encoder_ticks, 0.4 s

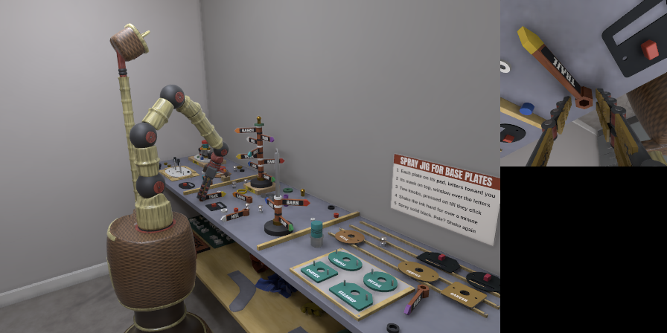R joints -33 -2 41 103 25 55 -142, 302 293 36, -39 16 -91, -40 -92 1, 46. Torso joints 91. Base. Camera 23 -1661 761, 26 92 -28, 96 -29 -5
1673,2028,2514,3226,2337,2670,437,46,91,0,0,2048

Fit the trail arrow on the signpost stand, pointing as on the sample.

1671,2029,2517,3226,2340,2663,435,46,91,0,0,2048
